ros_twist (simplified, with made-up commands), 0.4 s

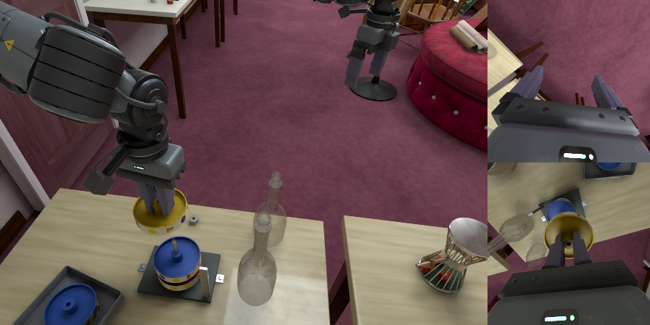R 465 -212 212, 1 0 -100, -83 -56 -1, 20. L 461 362 274, 0 0 -100, 0 100 0, 94. Base. Camera 811 -326 627, -55 48 -68, 64 77 3

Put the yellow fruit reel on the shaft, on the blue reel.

right_twist: {linear: {x: 0.057, y: 0.000, z: -0.067}, angular: {x: 0.00, y: 0.00, z: 0.00}}
right_gripper: {position: 0.000}
left_twist: {linear: {x: 0.000, y: 0.000, z: 0.000}, angular: {x: 0.00, y: 0.00, z: 0.00}}
left_gripper: {position: 0.094}
cmd_vel: {linear: {x: 0.000, y: 0.000}, angular: {z: 0.000}}
